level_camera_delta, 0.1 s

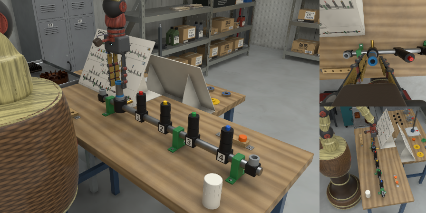R -156 402 1051, 0 100 -1, 72 0 -70, 42. Base. Camera 558, 0 43 90, 100 0 0

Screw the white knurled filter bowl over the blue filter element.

R499500500500500500504 B500500500
